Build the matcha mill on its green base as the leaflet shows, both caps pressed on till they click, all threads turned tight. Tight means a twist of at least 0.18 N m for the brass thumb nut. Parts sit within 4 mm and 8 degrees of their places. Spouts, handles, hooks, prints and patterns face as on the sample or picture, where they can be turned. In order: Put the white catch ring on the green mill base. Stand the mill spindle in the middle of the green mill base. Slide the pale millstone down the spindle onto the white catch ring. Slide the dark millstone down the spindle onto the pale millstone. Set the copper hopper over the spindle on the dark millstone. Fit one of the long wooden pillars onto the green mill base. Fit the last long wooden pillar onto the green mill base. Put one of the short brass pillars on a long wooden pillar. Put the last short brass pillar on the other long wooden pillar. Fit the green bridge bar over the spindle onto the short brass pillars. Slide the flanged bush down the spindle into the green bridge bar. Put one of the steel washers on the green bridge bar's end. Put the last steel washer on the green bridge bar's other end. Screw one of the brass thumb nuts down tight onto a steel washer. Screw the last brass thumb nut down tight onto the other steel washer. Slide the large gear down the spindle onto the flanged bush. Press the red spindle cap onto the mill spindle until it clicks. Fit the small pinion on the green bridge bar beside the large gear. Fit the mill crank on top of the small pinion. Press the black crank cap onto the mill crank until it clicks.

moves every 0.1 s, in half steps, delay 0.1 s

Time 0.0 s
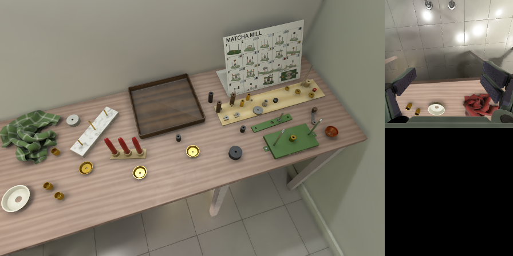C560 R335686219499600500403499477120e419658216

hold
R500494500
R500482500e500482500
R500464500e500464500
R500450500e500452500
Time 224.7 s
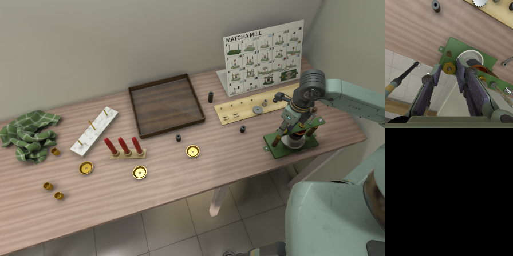C560 R588695367500600501567500574032e670658338

R500500500500388500500e500500500
R500500500500388500500e498504504
R500500500500388500500e499496498
R500500500500386500500e500494496
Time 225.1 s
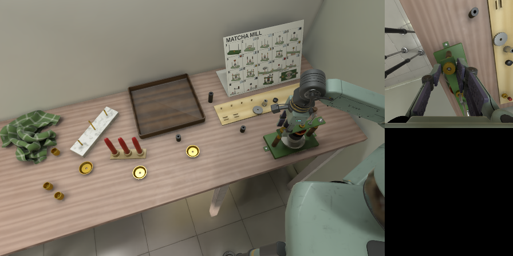C560 R588695367500600501495499600032e670659338

R500500500500386500500e501498497
R500500500499388498500e499502503
R500500500499388498500e500496500
R500500500500388500500e501496497
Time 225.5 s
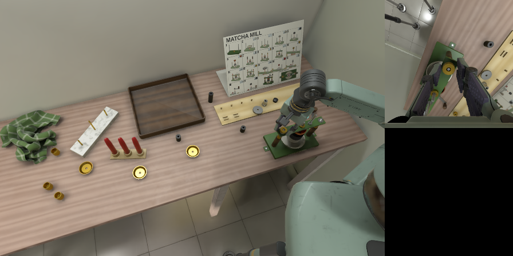C560 R588695367500600500424500565032e670658338

R500500500498386501500e500500500
R500500500500416500500e500502500
R500500500500458500500
hold
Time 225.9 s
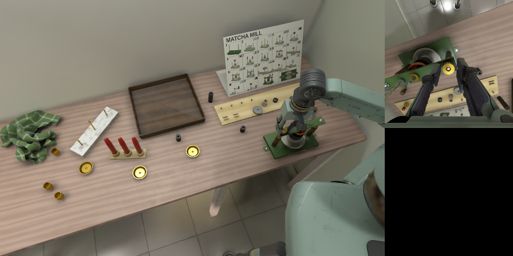C560 R588695367500600500400500497032e670658338

R500500500500498500481
R500500500500500500500
hold
hold
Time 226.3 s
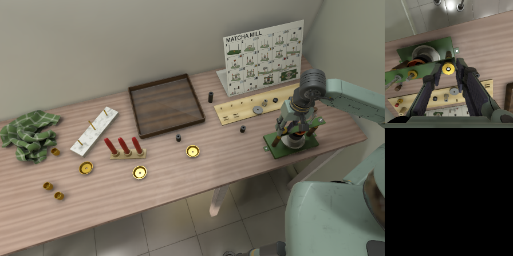C560 R588695367500600500400500492027e670658338

hold
hold
hold
R497500499500528500500
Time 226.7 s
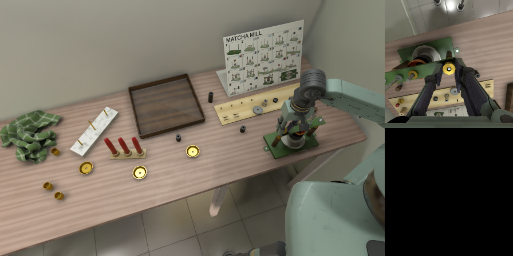C560 R588695367500600500400500492025e670658338

R497498499500570500500e499454470
R497498499500598500500
R498498501500610500500e497456470
R498498501500610500500e499484489
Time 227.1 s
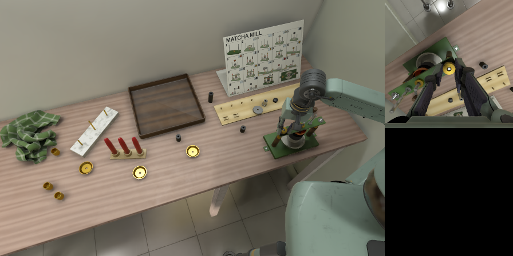C560 R588695367500600500406500533024e670651333

R498498501500612500500e500492496
R498498501500610500500e499496498
R498498501502610499500e499502503
R498498501502610499500e502504503
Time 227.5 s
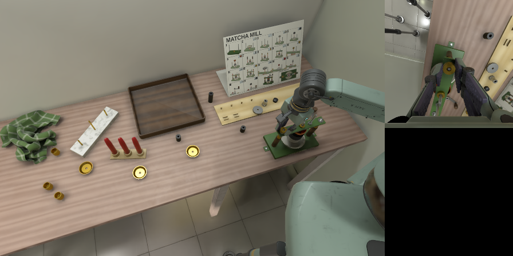C560 R588695367500600500455500589024e670649331

R500498500500608500500e500498500
R500498500502610499500e501496497
R500498500502610499500e500500500
R500498500502610499500e501502502
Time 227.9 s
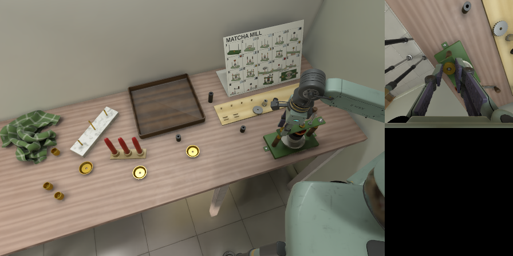C560 R588695367500600500532500595024e670649332

R500498500502610499500e499496498
R500498500502592499500e501502502
R500500500500474500500e500500500
hold
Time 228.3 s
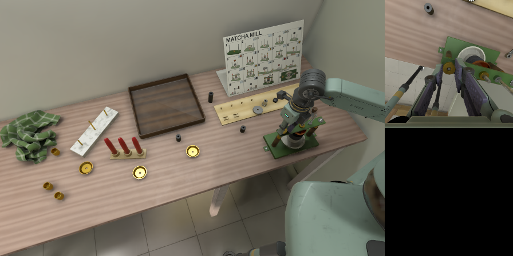C560 R588695367500600500587500549025e670649332

R500500500
hold
hold
R500500500500508500500
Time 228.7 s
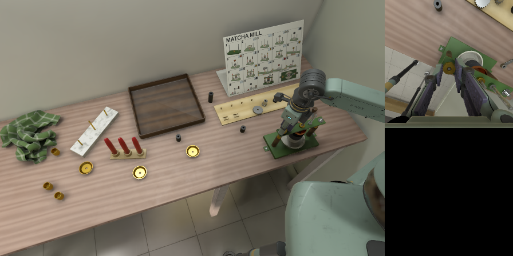C560 R588695367500600500572500570024e670649332

R500500500500520500500
R500500500500528500500e501502502
R500500500500528500500e502518512
R500500500500518500500
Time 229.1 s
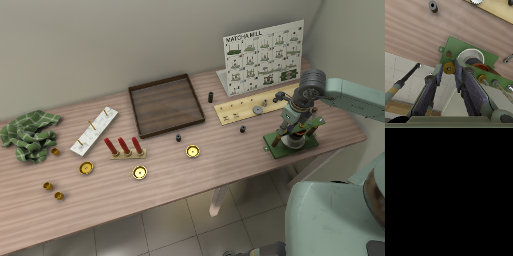C560 R588695367500600500580500560024e670648331

hold
hold
R500500500500504500510
R500500500500504500508
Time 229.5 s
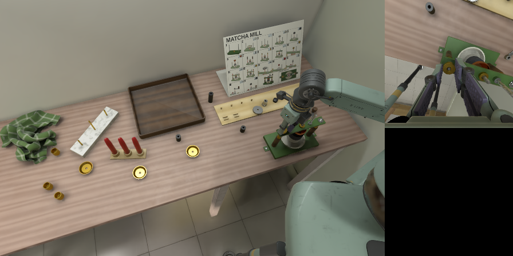C560 R588695367500600500582500557024e670650333

hold
hold
hold
hold
R500478500
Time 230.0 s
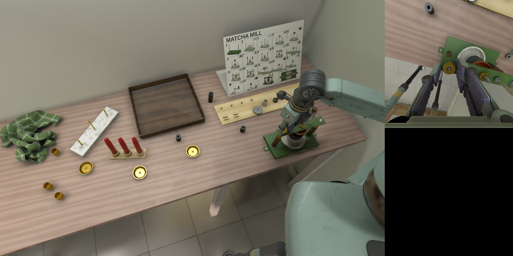C560 R588695367500600500583500555033e670650332

R502458503500496500500
R516458521500486500500
R534474540500474500514
R545492555500466500500
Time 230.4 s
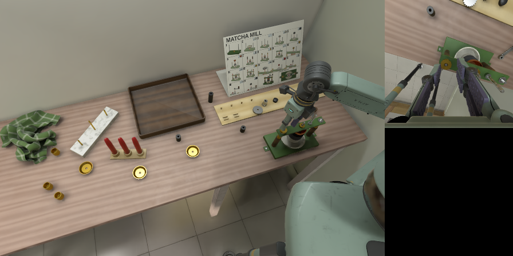C560 R590688369500600500579500561033e669649332

R545508555500462500500
R545520555499462498500e511526503
R546528557499462498500e510516497
R546530557500462500500e509514495
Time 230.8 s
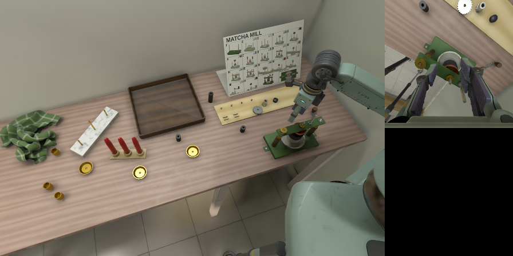C560 R600690381500600499561501579047e672656334

R546530557500462500500e508508493
R547528558502462499500e507510496
R546528557502464499500e506518503
R546530557502464499500e504510500
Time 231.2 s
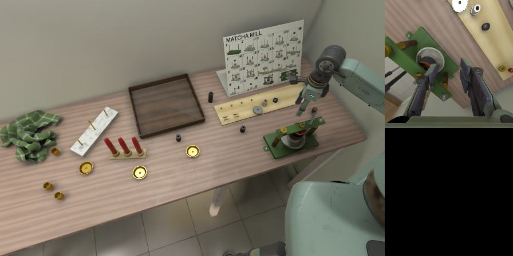C560 R610696393500600499537501593047e673658334

R546530557502462499500e501504502
R546528557502462499500e499512507
R545528555500462500500
R546530557500462500500e497522515
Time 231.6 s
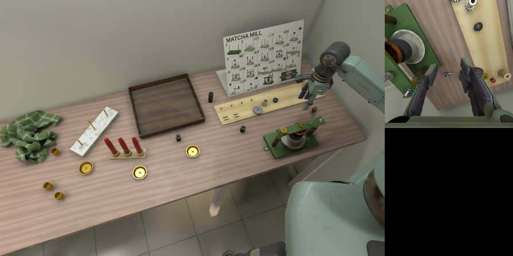C560 R619702404500600499511501599047e673661335

R547530558502462499500e494502510
R546530557502462499500e493500511
R545528555502464499500
R546528557501464502500
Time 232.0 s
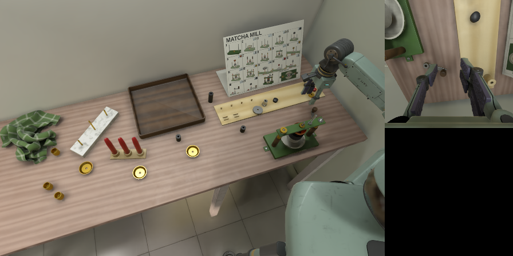C560 R630708416500600499484501599047e672663338

R544528558501462502500
R546528557502462499500
R542528554502464499500
R538524547502468499500
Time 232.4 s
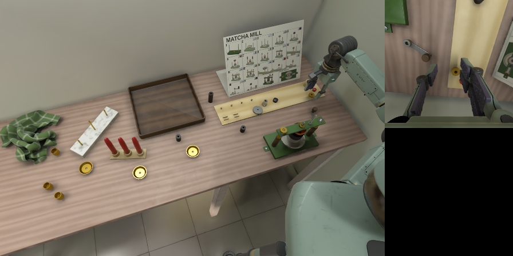C560 R640715427500600499458501591047e670668343

R529520539502474499500
R516510521
R504502507502496499500
hold
